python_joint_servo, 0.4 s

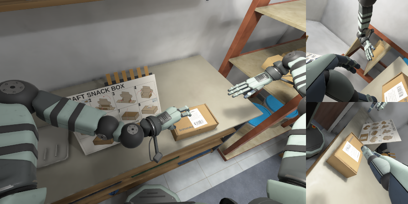R joints 108 44 18 32 -12 -97 -114, 522 -460 198, 0 0 -100, -9 100 0, 24, tips 47 88 62, 23 120 82, 4 129 86, -15 122 82. L joints 102 27 62 136 -13 47 -88, 373 -115 245, 33 -55 -77, -39 66 -64, 61, tips 13 -2 105, 20 -76 106, 5 -77 105, -9 -34 55. Torso joints 747. Base. Head -2 52. Camera 130 -4 673, 61 -2 -79, -3 -100 0
right.servo_j([1.885, 0.768, 0.323, 0.565, -0.205, -1.692, -1.998])
right.gripper.move(0.024)
right.move_thumb(0.047, 0.088, 0.062)
right.move_index(0.023, 0.120, 0.082)
right.move_middle(0.004, 0.129, 0.086)
right.move_ring(-0.015, 0.122, 0.082)
left.servo_j([1.782, 0.464, 1.084, 2.376, -0.229, 0.814, -1.541])
left.gripper.move(0.061)
left.move_thumb(0.013, -0.002, 0.105)
left.move_index(0.020, -0.076, 0.106)
left.move_middle(0.005, -0.077, 0.105)
left.move_ring(-0.009, -0.034, 0.055)
torso.move(0.747)
base.move(0.000, 0.000, 0.000)
head.move(-0.032, 0.907)

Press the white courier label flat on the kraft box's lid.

finish()
